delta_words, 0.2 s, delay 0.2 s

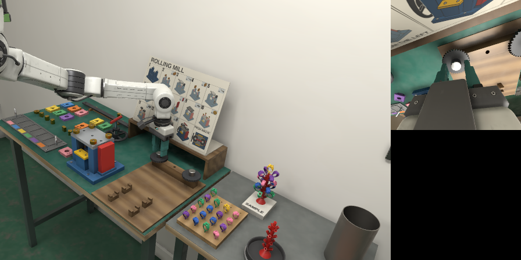R -66 656 1063, 0 100 0, 70 0 -71, 40. Base. Camera 741, 6 46 89, 99 -12 0

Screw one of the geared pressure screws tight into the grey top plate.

R down 17 near 1 tipaway 0 B500500500
